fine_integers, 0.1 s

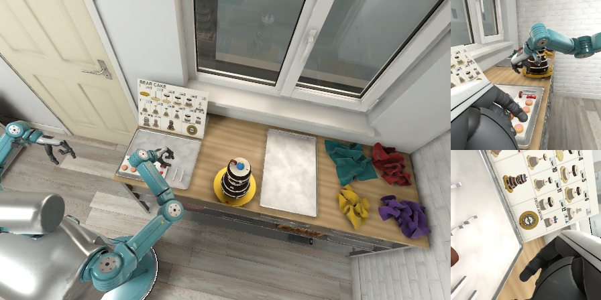R 608 -127 140, 8 -50 -86, 98 19 -1, 17, tips 15 25 125, 15 69 126, 6 44 74. L 364 293 220, -37 -54 -75, -72 68 -14, 44, tips 15 -6 124, 15 -87 126, 6 -44 75. Base. Camera 195 -552 1263, 47 15 -87, 42 -91 7
60835,-12663,14043,17196,20834,-4787,1655,1472,2492,12450,1537,6938,12563,649,4357,7406,36350,29273,21982,9227,-23169,5247,4396,1527,-649,12429,1539,-8694,12552,608,-4396,7450,0,0,0

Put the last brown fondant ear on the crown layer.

59697,-7937,11307,16899,21028,-4651,1700,1487,2525,12451,1445,6883,12561,645,4347,7380,36357,29291,21966,9228,-23165,5258,4408,1455,-578,12504,1496,-8704,12469,609,-4405,7450,6,-3,1
